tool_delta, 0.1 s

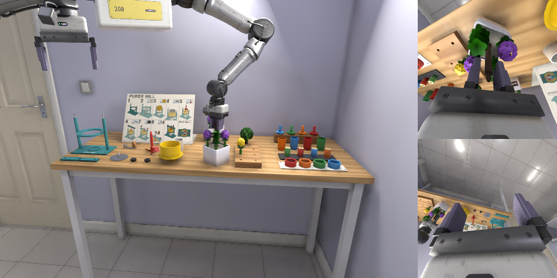R -330 26 631, 0 100 0, -91 0 -40, 94. L 35 323 1126, 0 100 0, -78 0 63, 27. Base. Camera 503, 0 32 95, 100 1 0

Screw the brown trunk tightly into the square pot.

R500500500 L499501498500500444500 B500500500
